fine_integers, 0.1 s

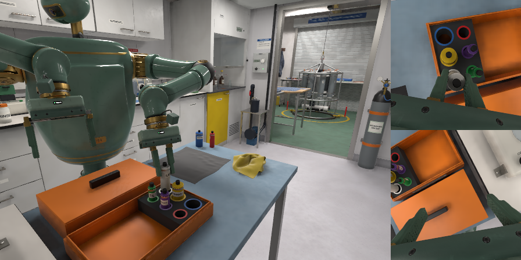R 428 -128 199, 33 0 -94, 0 -100 0, 110. L 520 91 106, 40 -7 -91, -17 -99 0, 27. Base. Camera 1013 -168 391, -77 57 -29, 59 80 0
42822,-12809,19860,30919,66,5325,11000,52000,9074,10583,30274,-2532,6410,2742,0,0,0

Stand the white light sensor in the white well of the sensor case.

42806,-12787,19873,30915,67,5327,11000,51911,9057,9598,30264,-2537,6411,2147,4,-15,0
